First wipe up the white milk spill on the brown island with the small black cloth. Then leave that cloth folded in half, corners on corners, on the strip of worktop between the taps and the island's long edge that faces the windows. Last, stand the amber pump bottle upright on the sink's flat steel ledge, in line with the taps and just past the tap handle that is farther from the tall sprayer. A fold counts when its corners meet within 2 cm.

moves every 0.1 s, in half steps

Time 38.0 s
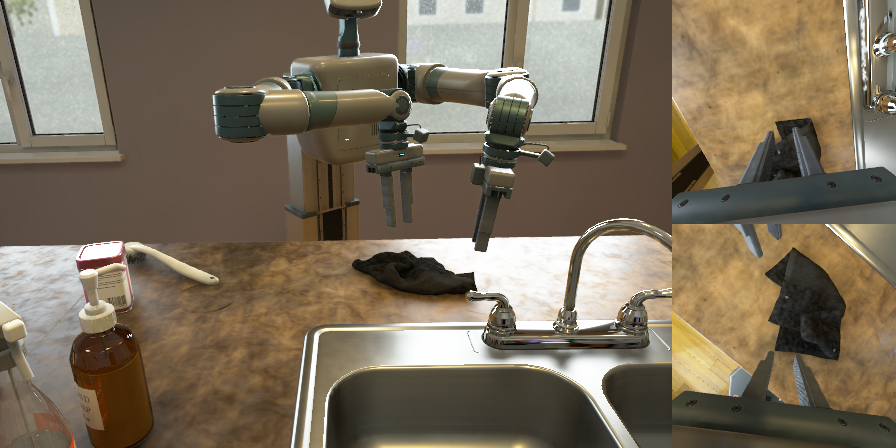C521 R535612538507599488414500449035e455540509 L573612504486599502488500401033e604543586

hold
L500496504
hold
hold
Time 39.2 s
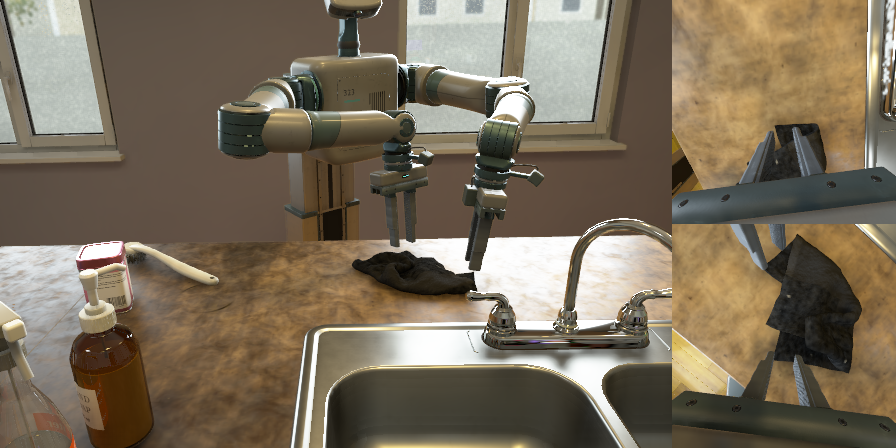C521 R537624535507599490415500447035e456548508 L570624505488599501495500400033e605549586

R503542499e506520500 L493542506
R502532501e504516500 L496534505e489520496
R501522503 L499522504
R501514503 L500514504
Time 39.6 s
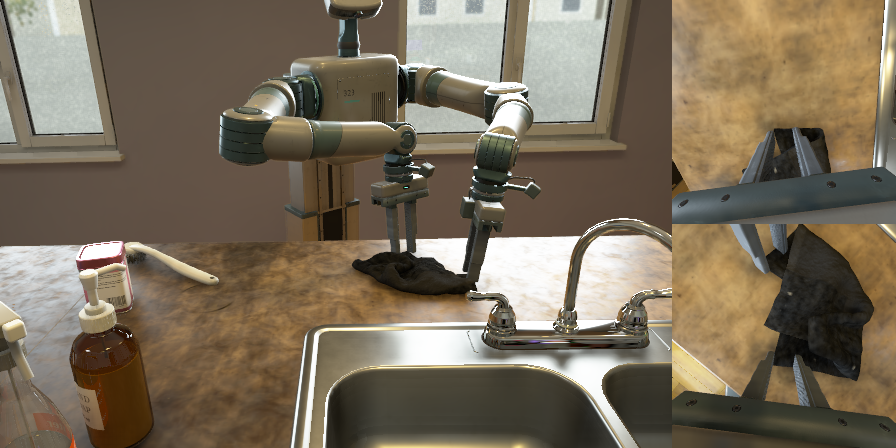C521 R538630535507599490415500447035e457551508 L569630505488599501497500400033e604552586

L500506504
hold
hold
R499500504500500500490 L500498504500500500490
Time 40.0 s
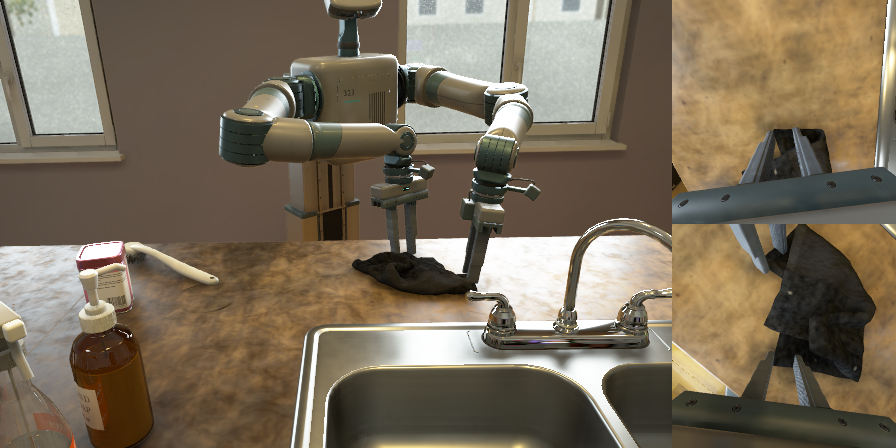C521 R538630535507599490415500447035e457551508 L569630505488599501497500400033e604553586

hold
R501500503500500500497
R501500503 L501498503498500499497
hold
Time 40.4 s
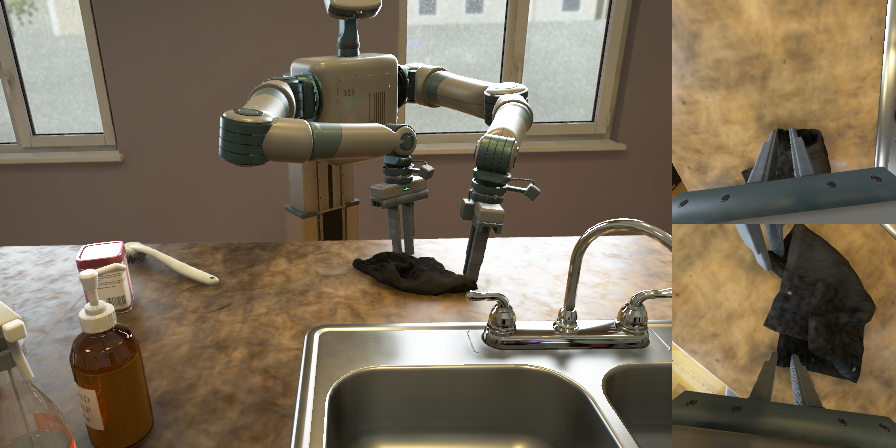C521 R538630535507599490415500447024e456551508 L569630505488599501497500400020e604553586

hold
L500498504500500500500
hold
R501500503500500500490 L500498504500500500490
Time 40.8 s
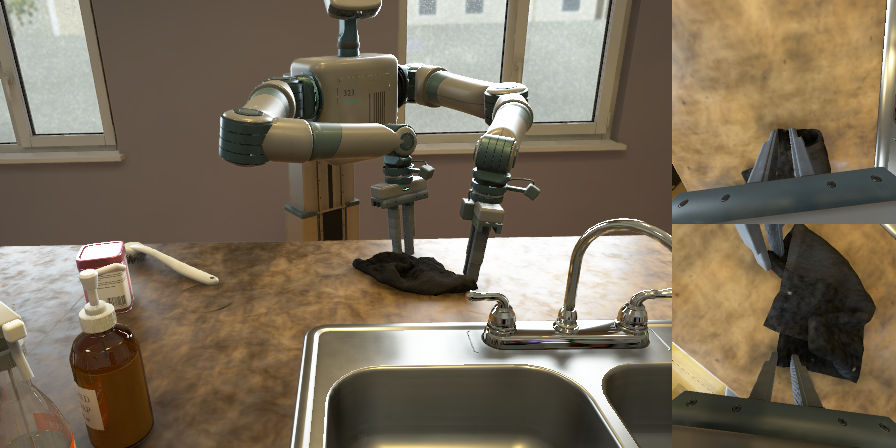C521 R537630535507599490415500447024e457551508 L569630505488599500497500400010e604553586

R501500503500500500490
R501498503500500500490
L501498503
hold
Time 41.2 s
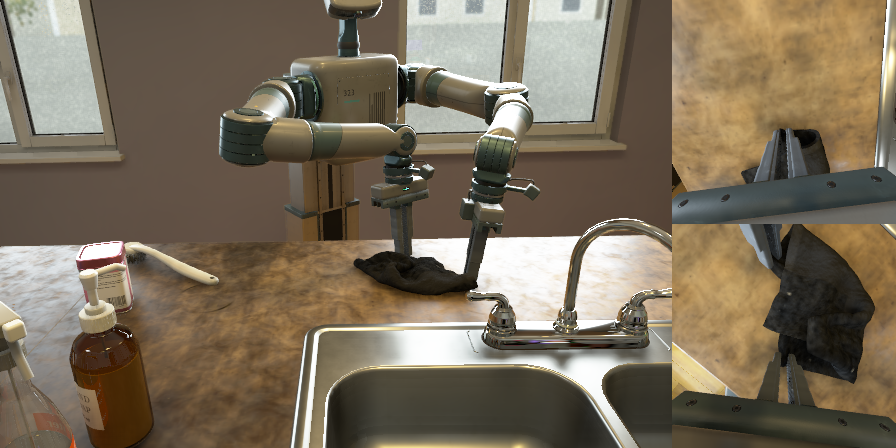C521 R538630535506599490415500447012e457551508 L570630505488599500497500400010e604553586

hold
R500500504 L499498504500500500504
R500500504498500499494 L499498504500500500495
R500500504500500500494 L500498504500500500493
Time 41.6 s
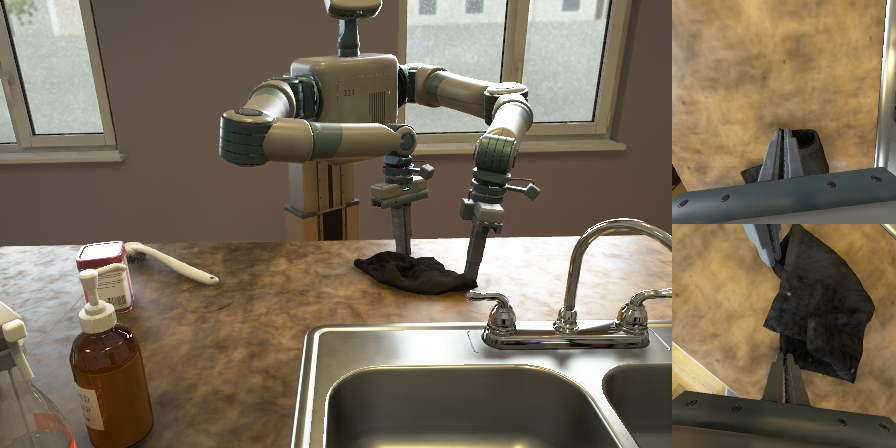C521 R538630535507599490415500447004e457551508 L569630505488599500497500400004e604553586

L500498504500500500495
R501498503500500500500
hold
hold
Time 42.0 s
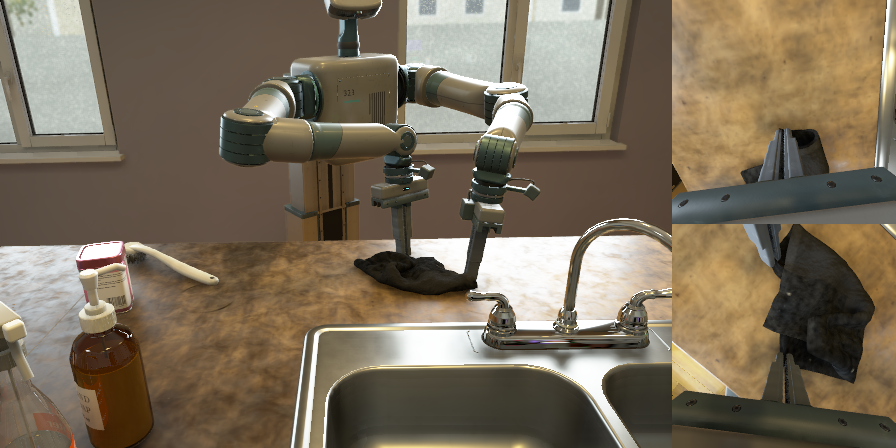C521 R538630535507599490415500447004e457551508 L570630505488599500497500400003e604553586

hold
hold
hold
hold
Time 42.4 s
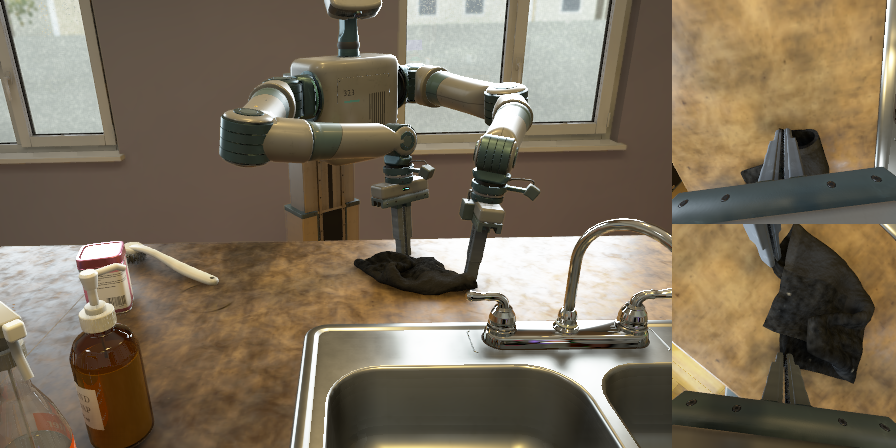C521 R538630535507599490415500447004e457551508 L569630505488599501497500400003e604553586

hold
hold
hold
hold
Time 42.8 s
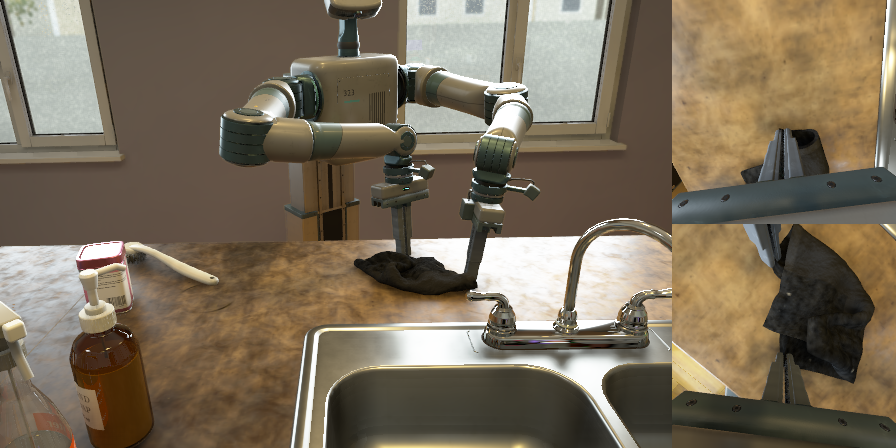C521 R538630535507599490415500447004e457551508 L569630505488599501497500400003e604553586

hold
hold
hold
hold
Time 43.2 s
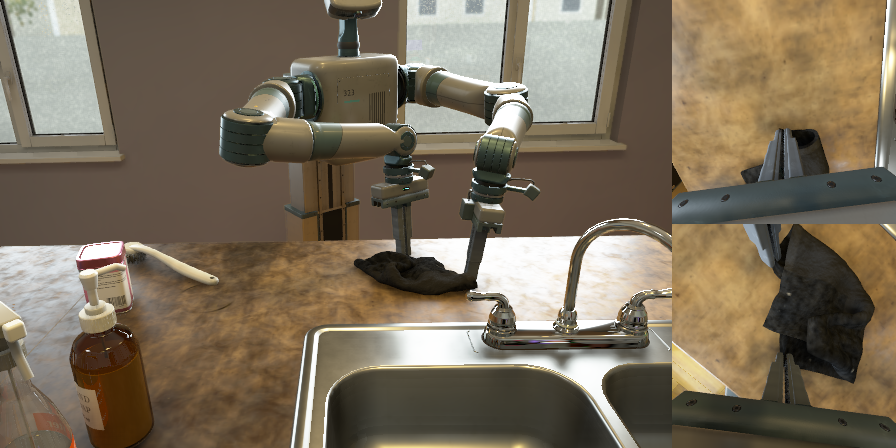C521 R538630535507599490415500447004e457551508 L569630505488599501497500400003e604553586

hold
hold
hold
hold
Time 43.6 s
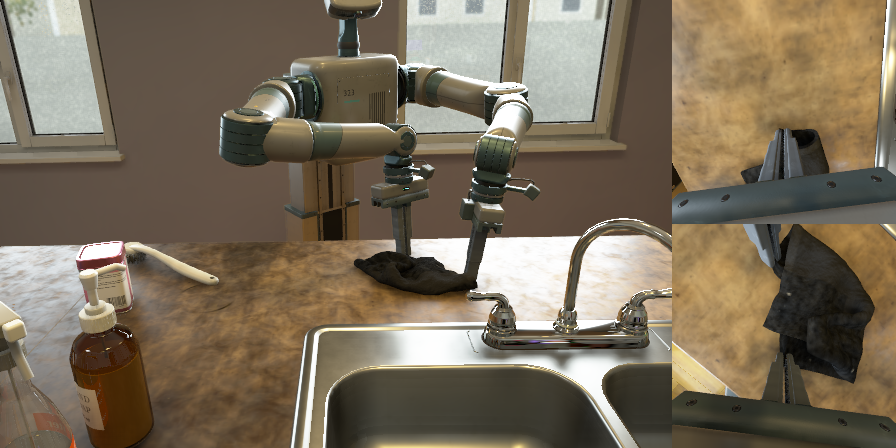C521 R538630535507599490415500447004e457551508 L569630505488599501497500400003e604553586

hold
hold
hold
hold
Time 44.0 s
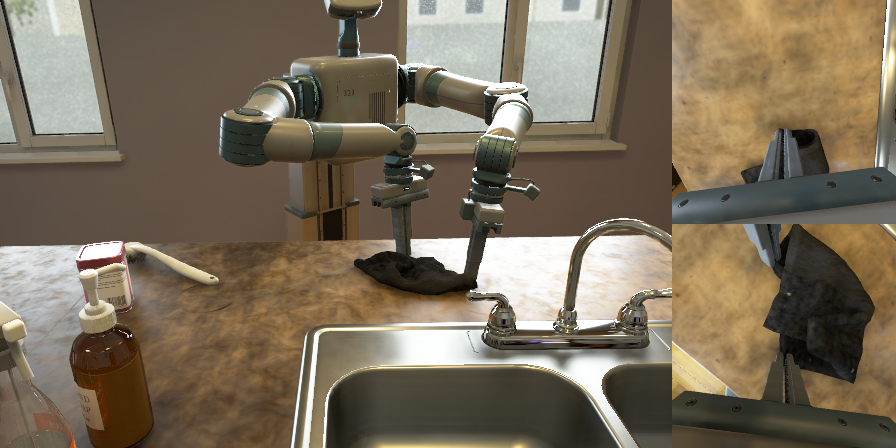C521 R538630535507599490415500447004e457551508 L569630505488599501497500400003e604553586

hold
hold
hold
hold
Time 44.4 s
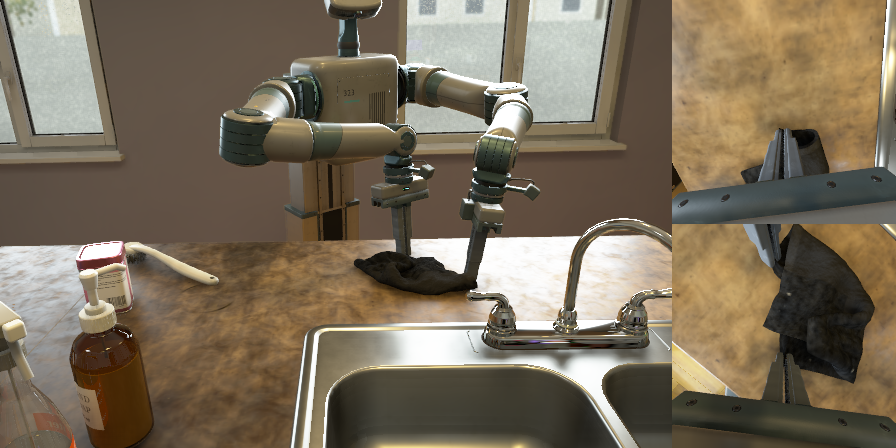C521 R538630535507599490415500447004e457551508 L569630505488599501497500400003e604553586

hold
hold
hold
hold
